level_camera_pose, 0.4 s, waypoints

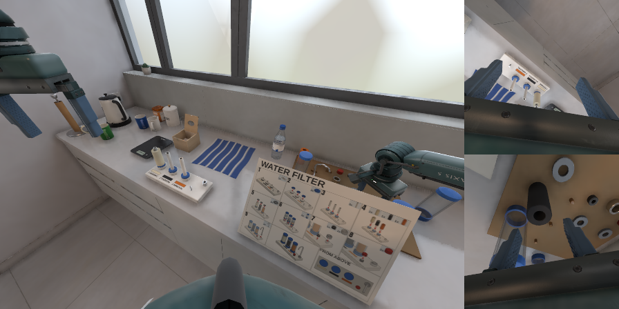R 497 464 346, 25 96 7, -27 1 96, 62. L -321 144 260, 0 100 0, -100 0 -1, 110. Base. Camera 606, 0 62 79, 100 0 0
R624616336525596507473501596062 L420536315500600500400500499110 B500500500

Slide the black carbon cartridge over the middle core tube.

R625630336
